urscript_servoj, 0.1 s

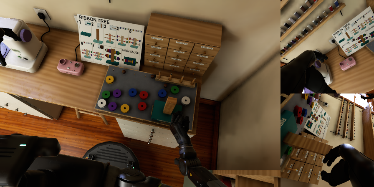R joints 23 112 -81 133 -92 -54 92, 337 -410 226, 91 -33 -23, 38 90 20, 19, tips 15 30 123, 23 64 125, 6 64 124, -10 40 66, -21 39 59. L joints 96 62 -45 109 81 -109 40, 411 322 469, 0 0 -100, -100 0 0, 96, tips 15 12 123, 24 -105 124, 6 -106 125, -10 -40 66, -22 -39 60. Torso joints 319. Base. Camera 72 -250 1059, 38 7 -92, 17 -99 0
servoj([0.3998, 1.9543, -1.4075, 2.3189, -1.5982, -0.9417, 1.6039]) # right
rq_move(204) # right
set_thumb([0.015, 0.030, 0.123]) # right
set_index([0.023, 0.064, 0.125]) # right
set_middle([0.006, 0.064, 0.124]) # right
set_ring([-0.010, 0.040, 0.066]) # right
set_little([-0.021, 0.039, 0.059]) # right
servoj([1.6778, 1.0877, -0.7922, 1.9085, 1.4174, -1.9040, 0.6971]) # left
rq_move(0) # left
set_thumb([0.015, 0.012, 0.123]) # left
set_index([0.024, -0.105, 0.124]) # left
set_middle([0.006, -0.106, 0.125]) # left
set_ring([-0.010, -0.040, 0.066]) # left
set_little([-0.022, -0.039, 0.060]) # left
set_torso([0.319])
set_base([0.000, 0.000, 0.0000])

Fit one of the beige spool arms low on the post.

servoj([0.4454, 1.9706, -1.3956, 2.3351, -1.4305, -0.9726, 1.6405]) # right
rq_move(219) # right
set_thumb([0.016, 0.037, 0.121]) # right
set_index([0.023, 0.060, 0.124]) # right
set_middle([0.006, 0.061, 0.123]) # right
set_ring([-0.010, 0.040, 0.064]) # right
set_little([-0.021, 0.039, 0.058]) # right
set_index([0.024, -0.106, 0.124]) # left
set_middle([0.005, -0.106, 0.125]) # left
set_little([-0.021, -0.039, 0.060]) # left
set_base([0.000, 0.000, 0.0001])
